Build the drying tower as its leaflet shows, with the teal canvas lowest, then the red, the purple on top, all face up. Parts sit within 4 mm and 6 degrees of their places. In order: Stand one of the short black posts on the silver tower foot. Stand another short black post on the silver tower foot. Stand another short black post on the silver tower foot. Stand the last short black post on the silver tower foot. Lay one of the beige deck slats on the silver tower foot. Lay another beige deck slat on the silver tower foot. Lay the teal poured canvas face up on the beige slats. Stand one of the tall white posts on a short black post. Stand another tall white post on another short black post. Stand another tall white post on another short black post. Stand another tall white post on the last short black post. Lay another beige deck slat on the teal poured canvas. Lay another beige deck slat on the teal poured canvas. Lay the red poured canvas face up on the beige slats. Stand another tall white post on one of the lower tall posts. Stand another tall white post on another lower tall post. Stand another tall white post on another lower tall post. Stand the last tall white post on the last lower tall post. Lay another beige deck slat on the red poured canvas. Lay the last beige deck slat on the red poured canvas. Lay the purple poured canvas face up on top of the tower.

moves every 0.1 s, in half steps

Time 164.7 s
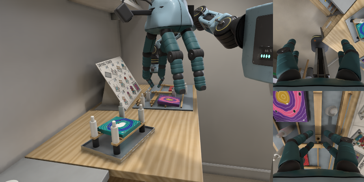C515 R528566539499600499404500528025t519479631i519521631m481521631r481479631e586474504 L514514338500600500467500594112t519566631i519434631m481434631r481566631e575475293

hold
hold
hold
R502502499
R502520499
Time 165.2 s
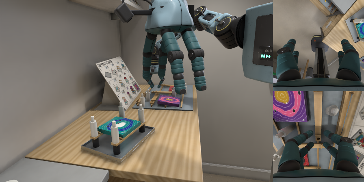C515 R528567539500600500404500528025t519479631i519521631m481521631r481479631e586475504 L514514338500600500467500594112t519566631i519434631m481434631r481566631e575474293

R503542498
R503564498
R503576498
R502570499
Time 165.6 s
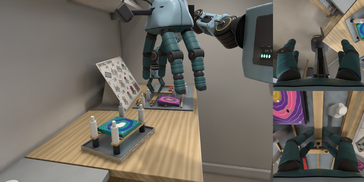C515 R528576539500600500404500528025t519479631i519521631m481521631r481479631e583478505 L514514338500600500467500594112t519566631i519434631m481434631r481566631e575474293

R503556498
R503534498
hold
hold
